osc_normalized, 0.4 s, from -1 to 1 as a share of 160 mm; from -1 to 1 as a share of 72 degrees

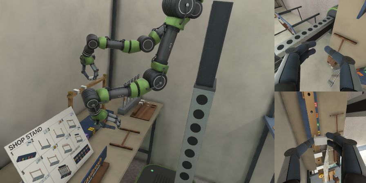R 589 163 364, -26 -7 -96, -96 -4 26, 28, tips 0 -22 145, 12 23 147, -12 23 146. L 279 405 216, -61 -51 -61, 74 -8 -66, 22, tips 0 20 145, 12 -19 147, -12 -19 146. Base. Camera -123 1290 794, 30 -88 -36, -93 -36 10

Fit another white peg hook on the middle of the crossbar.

[0.027, 0.013, -0.092, 0.001, -0.005, 0.000, 0.79, 0.000, 0.000, 0.000, 0.000, 0.000, 0.000, 0.000, 0.000, 0.000, 0.000, 0.000, 0.000, 0.000, 0.000, 0.000, 0.65, 0.000, 0.000, 0.000, 0.000, 0.000, 0.000, 0.000, 0.000, 0.000, 0.000, 0.000, 0.000]
